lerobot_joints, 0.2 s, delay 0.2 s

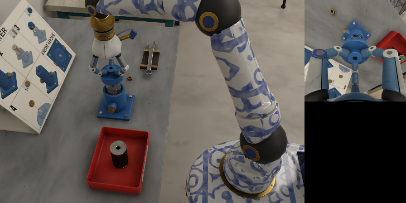R joints 39 29 16 82 -10 71 -119, 507 -243 182, -1 -3 -100, -13 99 -2, 27, tips 0 -23 132, 19 11 132, -18 10 132. Torso joints 528. Base. Camera 281 442 861, 8 -64 -76, -99 -13 0
{"j1.pos": 39.0, "j2.pos": 28.8, "j3.pos": 16.5, "j4.pos": 81.6, "j5.pos": -10.0, "j6.pos": 70.8, "j7.pos": -118.6, "grip.pos": 19, "thumb_x.pos": 0.0, "thumb_y.pos": -22.7, "thumb_z.pos": 131.9, "index_x.pos": 19.2, "index_y.pos": 10.5, "index_z.pos": 131.9, "middle_x.pos": -17.9, "middle_y.pos": 9.6, "middle_z.pos": 132.3, "t1.pos": 528.1, "forward.pos": 0.0, "left.pos": 0.0, "turn_left.pos": 0.0}

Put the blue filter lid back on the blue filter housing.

{"j1.pos": 38.4, "j2.pos": 29.8, "j3.pos": 16.1, "j4.pos": 83.5, "j5.pos": -11.0, "j6.pos": 68.2, "j7.pos": -117.6, "grip.pos": 9, "thumb_x.pos": 0.0, "thumb_y.pos": -5.8, "thumb_z.pos": 120.8, "index_x.pos": -1.2, "index_y.pos": -5.0, "index_z.pos": 113.9, "middle_x.pos": 4.9, "middle_y.pos": -1.5, "middle_z.pos": 112.5, "t1.pos": 528.2, "forward.pos": 0.0, "left.pos": 0.0, "turn_left.pos": 0.0}
